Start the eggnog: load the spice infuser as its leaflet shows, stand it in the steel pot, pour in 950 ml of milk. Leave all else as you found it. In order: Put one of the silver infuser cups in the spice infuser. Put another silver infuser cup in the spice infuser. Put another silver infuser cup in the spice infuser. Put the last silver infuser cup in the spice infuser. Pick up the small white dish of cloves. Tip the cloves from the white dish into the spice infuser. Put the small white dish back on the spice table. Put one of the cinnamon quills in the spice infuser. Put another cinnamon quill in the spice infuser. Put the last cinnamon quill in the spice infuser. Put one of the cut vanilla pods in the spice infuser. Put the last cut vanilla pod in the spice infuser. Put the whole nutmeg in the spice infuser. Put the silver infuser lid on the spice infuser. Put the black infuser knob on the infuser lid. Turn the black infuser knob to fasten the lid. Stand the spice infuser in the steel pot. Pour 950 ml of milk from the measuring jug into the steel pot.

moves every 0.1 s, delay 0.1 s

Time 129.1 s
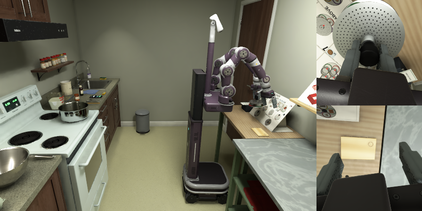C520 R727638620534594493528482406094e658535630 L731641682515599497431513571030e675541710

R504488509495484493500 L519460530500500494500
R504489509496484493500 L518460529500500495500
R503489509496483493500 L515464526499499495500
R503489508496485494500 L512471520499499494500
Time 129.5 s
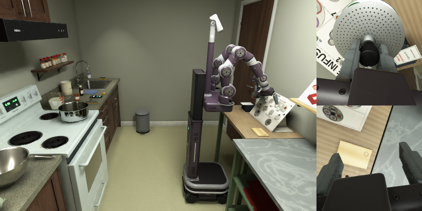C520 R730633624545589496549472418094e653534631 L740623695522597496433518572030e669536718

R501493505497491496500 L506482511
hold
L500498500
hold
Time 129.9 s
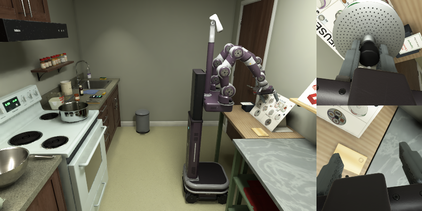C520 R730630626551586500558465427094e649534631 L743616701527596496433522571030e666534720

hold
R499499501
hold
B499499498
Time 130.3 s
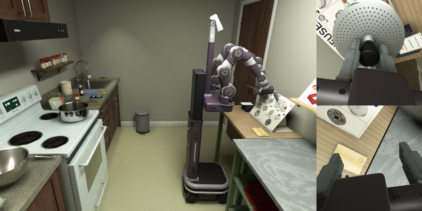C520 R731630626551586500558465427094e649534631 L743616701527596496433522571030e666534720

B497498493
L498498500500500499500 B493497486
B489495478
B486493471
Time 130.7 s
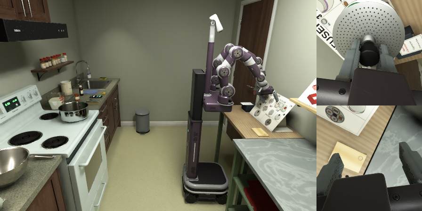C520 R728631623551586499557465425094e647534630 L743616698527596495435522572030e665534719

B483492464
B479490458
B476489452
B474488447
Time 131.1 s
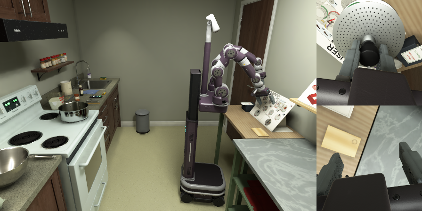C520 R714630610550586493548465420094e633534625 L736616682526596492443522579030e661534711

B471487441
B468486436
B466485432
B464484428
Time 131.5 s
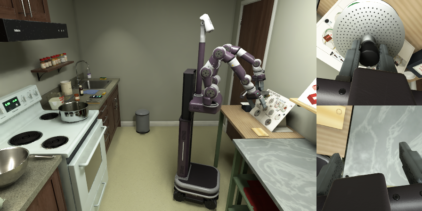C520 R687630590548586484533465412094e610534620 L721616657525596488458522588030e653534700

B463484425
B462483422
B460483420
B459483419
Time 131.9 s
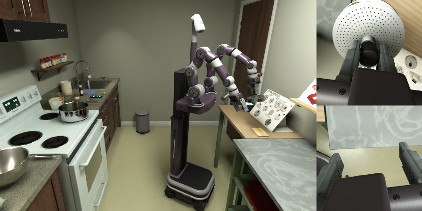C520 R647630573544586473512465407094e580534620 L697616630521596482479522595030e640534687

B460483419
B460483419
B460483419
B460483420
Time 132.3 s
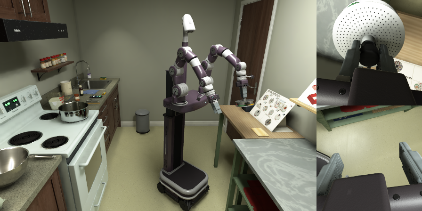C520 R601630566536586463488465407094e548534627 L663616608516596478504522597030e623534678

B461483422
B463483425
B465484428
B466485432
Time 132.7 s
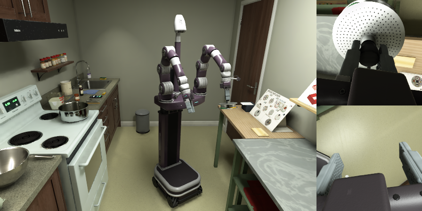C520 R556630569526586456466465413094e520534642 L627616596510596474528522594030e605534673

B468486436
B471487441
L501498501 B473488446
B476489452
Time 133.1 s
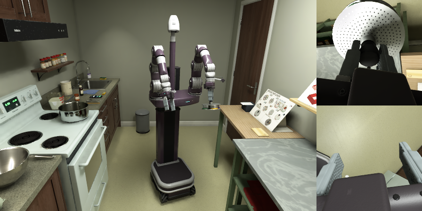C520 R521630581516586452449465421094e500534659 L595616592505596473546522586030e590534672

B479490457
B482492464
B486493471
B490495478
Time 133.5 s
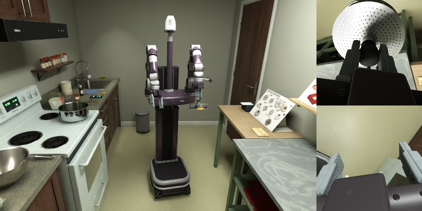C520 R499630592510586450439465429094e489534673 L574616594501596472557522579030e579534673

B493497485
B496498492
B499498496
B501497494
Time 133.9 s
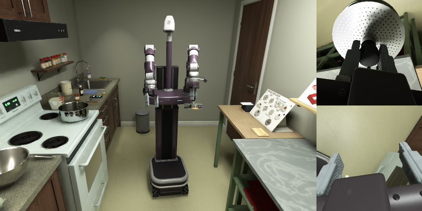C520 R491630597507586449435465432094e485534678 L567616595500596472561522576030e576534674

B502494487
B503490479
B504486473
B505483466
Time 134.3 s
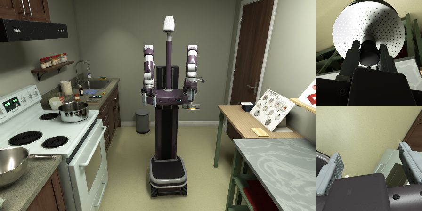C520 R485630598505586449433465435094e481534679 L560616592498596472564522574030e572534671

B506480459
B507477453
B507474448
B508472442
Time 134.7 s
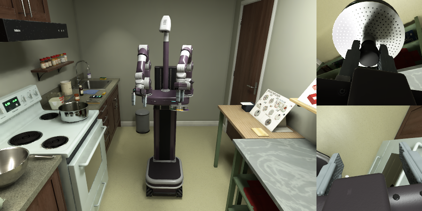C520 R463630601498586449425465443094e470534682 L537616586495596473572522565030e559534663

B509470437
B509467434
B509464429
B509463425
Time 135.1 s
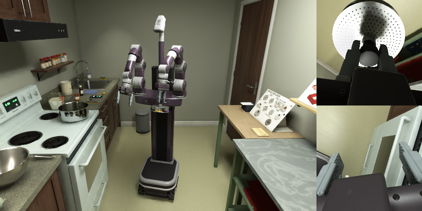C520 R431630610489586450416465459094e453534689 L501616582490596474584522550030e537534653

B509463424
B510461421
B510460419
B510460418
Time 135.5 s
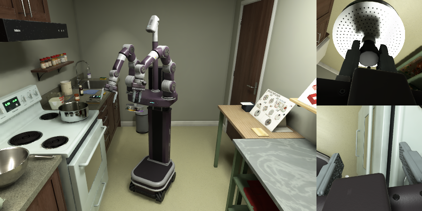C520 R395630631477586454408465480094e435534702 L456616587484596477593522529030e507534648

B510459418
B510460419
B510460420
B510461422
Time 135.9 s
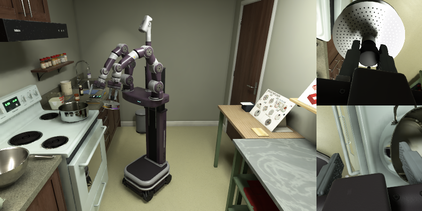C520 R362630662467586462406465504094e419534721 L410616604479596482597522504030e476534650

B510463424
B509464427
B509465430
B508468434
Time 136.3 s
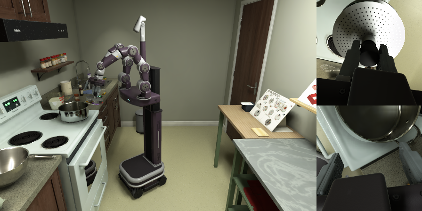C520 R340630698458586471410465526094e409534741 L373616630475596488596522481030e447534659

B508469437
B508472443
B507475448
B506478454
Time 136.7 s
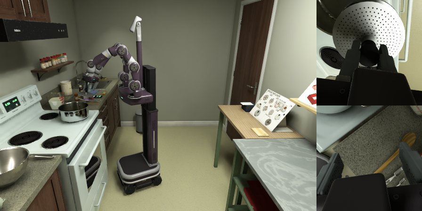C520 R329630731453586479417465543094e405534760 L348616658473596493590522463030e426534671

B506480460
B505484467
B504487474
B503490481
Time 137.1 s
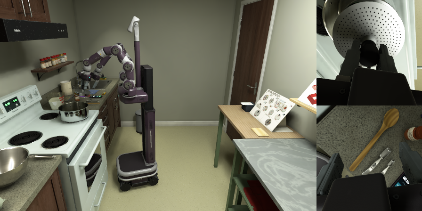C520 R325630753451586485423465553094e404534771 L334616678473596496585522452030e414534681

B502494487
hold
hold
hold
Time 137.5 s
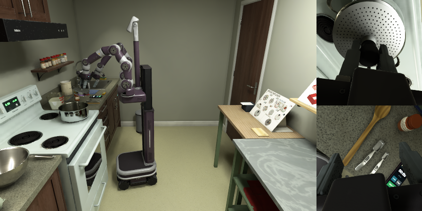C520 R324630760451586487425465556094e404534775 L330616685473596497583522448030e410534685

hold
hold
hold
hold
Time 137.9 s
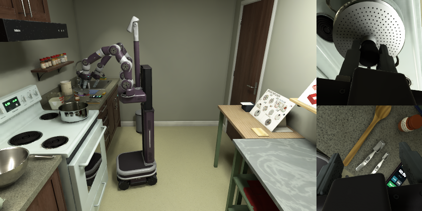C520 R324630759451586487425465556094e404534775 L331616684472596497583522448030e410534685

hold
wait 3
B500500501
B500500503
B500500503
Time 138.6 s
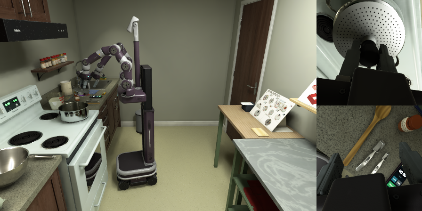C520 R324630759451586487425465556094e404534775 L331616684472596497583522449030e411534685

B501500503
B501500504
B500500505
B500500505
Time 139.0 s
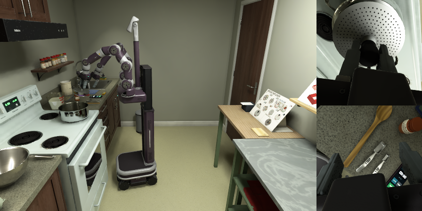C520 R323630758451586487424465555094e403534775 L331616683473596497583522450030e411534684

B501499506
B501499506
B501500507
B501500507
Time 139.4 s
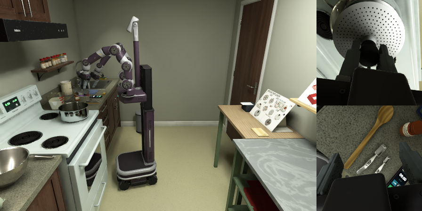C520 R323630756451586486423465554094e402534774 L332616681473596496584522451030e411534684

B501500507
B500500508
B500500508
B501500508
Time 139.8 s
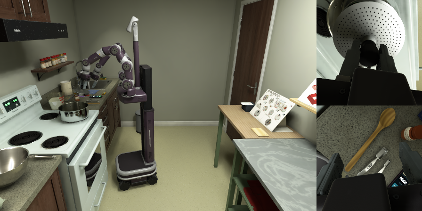C520 R322630753451586485422465552094e401534774 L333616678473596496585522453030e412534683

B501500508
B501499509
B501499509
B501500509
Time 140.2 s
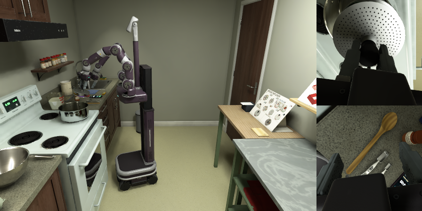C520 R321630750452586483421465550094e400534773 L334616676473596495587522455030e413534683

B501500508
B501500508
B501500509
B501500509
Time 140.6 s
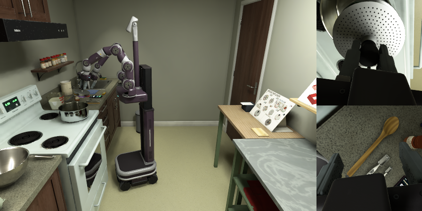C520 R320630747452586482419465548094e398534772 L335616673473596494588522458030e414534682

B501500508
B501499507
B501499507
B500500508
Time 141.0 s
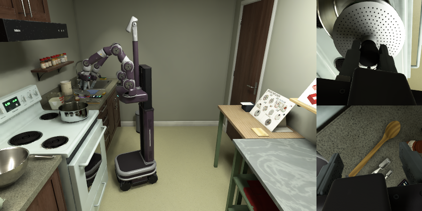C520 R320630744453586481418465546094e397534771 L336616671473596494589522460030e415534682

B500500507
B501500506
B501500506
B501500505
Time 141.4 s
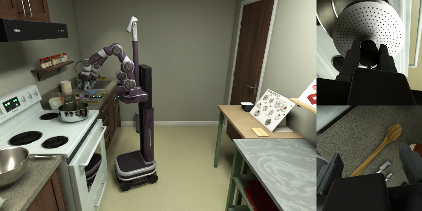C520 R319630742453586480417465544094e396534770 L337616668473596493590522462030e416534681

B500500505
B500500505
B501500504
B501500503
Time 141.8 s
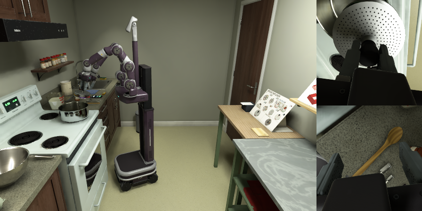C520 R319630740453586479417465543094e395534769 L338616667473596493590522463030e417534681

hold
B500500501
hold
B500500501
B500500502
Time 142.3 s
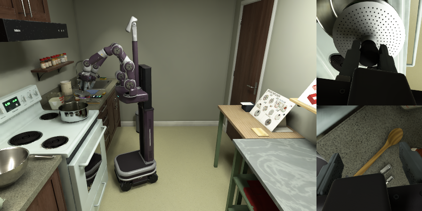C520 R319630739454586479416465542094e395534769 L338616666473596493590522464030e417534681

B500499503
B500499504
B501500505
B501500507
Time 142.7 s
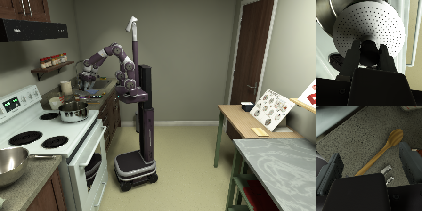C520 R318630738454586479416465542094e394534769 L339616666473596492591522464030e417534681

B501500508
B501500508
B501500507
B500500506
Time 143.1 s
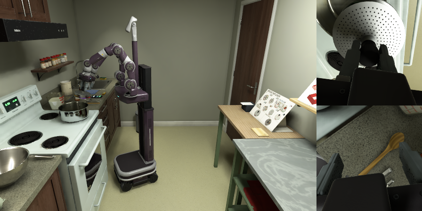C520 R318630736454586478415465540094e393534767 L340616663474596492592522466030e418534680

B500500504
B500500502
hold
hold
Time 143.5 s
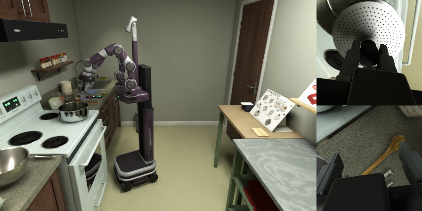C520 R318630734455586477415465539094e392534767 L341616662474596491592522468030e418534680

R489501504500497501500 L492504506501500501500
R475504509500494502500 L481511513502500501500
R463507513500494503500e472512497 L470517519503499501500
R455509516501494503500e462510498 L464521521503499501500
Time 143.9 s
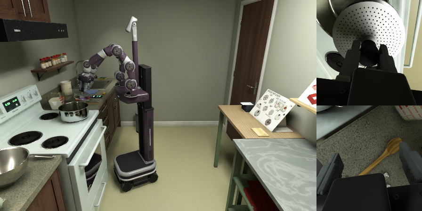C520 R313631736455585475413464534094e389537766 L337619665473596493592523468030e414536680

R452510517501494503500e458512500 L466527519502500500500
R453510517500494503500 L473534516502500499500
R454509517500494503500 L483540509502500495500
R455509517500494504500 L491544503502500492500
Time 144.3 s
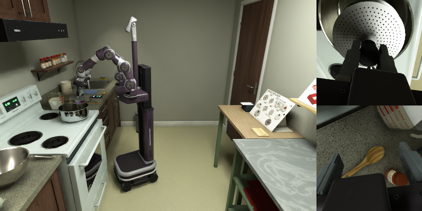C520 R292636742455584470411461526094e371543766 L322632673475597496593523470030e398544681

R455510516500494504500 L494547500502500490500
R454511516501494503500 L495547498502499490500
R454512516501494503500 L496541498501499490500
R455514516500494504500 L498533499501500490500
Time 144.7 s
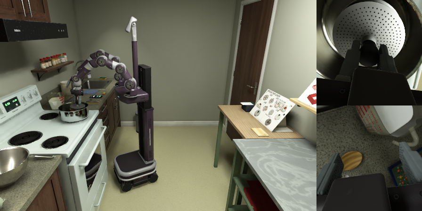C520 R271641750455583466411458516094e354553770 L318653674490600499595509470030e382558679

R456515517500494504500 L500520500
R457517517500494504500 L502510499
R459519516500494504500 L503506499500500500500
R460521516500494504500 L502506499500501499500
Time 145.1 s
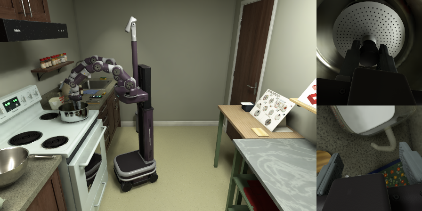C520 R250649757456581462411455507094e337568775 L317664674499600500596501470030e375568678

R465520513500494504500 L501503500500508500500
R473518511500495503500 L502503500500515500500
R486510506500497503500 L502503499500519500500
R496502501 L502504499501518500520
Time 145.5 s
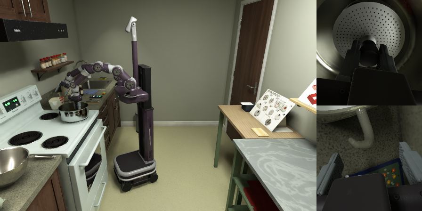C520 R235658763457580457412452498094e325589779 L317665674500600500592500460030e374569678

L503504499501511499500
L503502499500504500500
hold
L501497500500500501500
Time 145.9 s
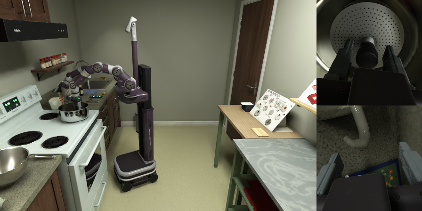C520 R234659763456579457413450497094e325591780 L317666673500600500583500445050e374569678

L501489500499500507500
L502479499498500514500
L504470499498500516500
L505465497498500515500
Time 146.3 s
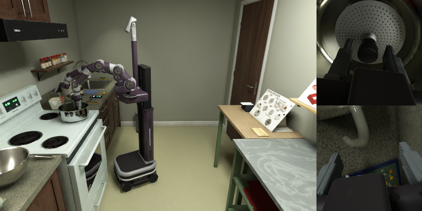C520 R233659763456579457413450497094e325591780 L316662673489599498583508444050e379563679

R502499500 L508466486499500510500
L511469473500500505500
L512472465
L513473462
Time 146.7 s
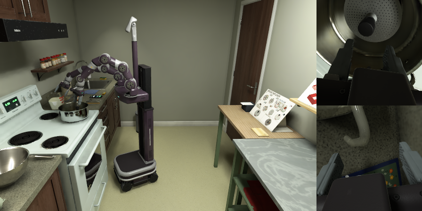C520 R234659763456579457413450498094e325591780 L320647667472596497580521444050e391551677

L514474461
L514474462
L513478468
L510483476
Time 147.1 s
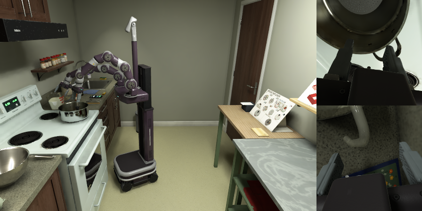C520 R234659763456579457413450497094e325591780 L325636651472596497580522444050e399546671

L505491487
hold
hold
L502499500
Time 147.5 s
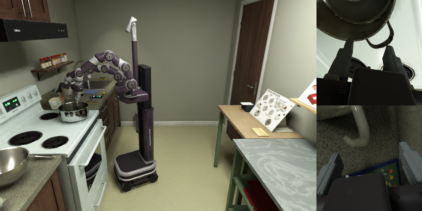C520 R234659763456579457413450498094e325592780 L327631644473596497580521444050e401544669

hold
L502499499
R502498499 L502499498
R502498499
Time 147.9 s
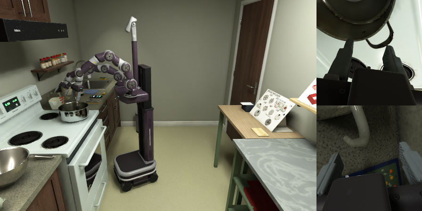C520 R234659763456579457413450498094e325591780 L327631644473596497580521444050e401544669

R502498499
R502498499
hold
hold
R505493491501499500460
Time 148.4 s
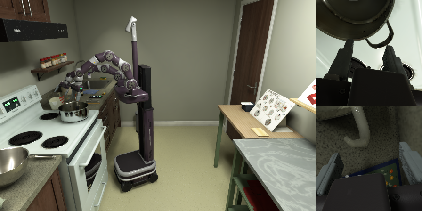C520 R234659763456579457413450498094e325591780 L327631644473596497580521444050e401544668

R508487482501499500460
R510485477500498500460
R509488476500498500473
R501499478
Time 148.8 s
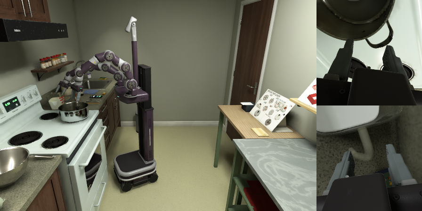C520 R236654755457579457414450495041e327585776 L327631644473596497580521444050e401544668

R494513481
R491520485
R490519488
R493514491
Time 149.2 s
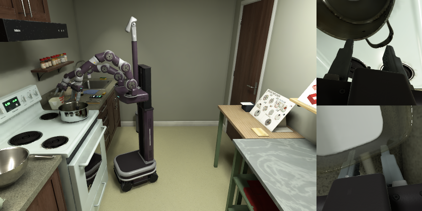C520 R233660748458580457413451495038e325590772 L327631644473596497580521444050e401544668

R497508494
R499502496
hold
hold
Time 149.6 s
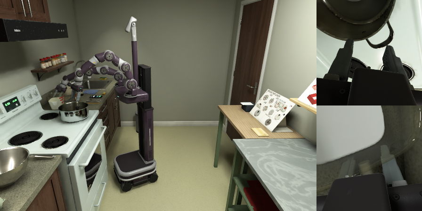C520 R231664746457579457413450495038e323597771 L327631644473596497580521444050e401544669

R503498498
hold
R502498498499500500462
hold
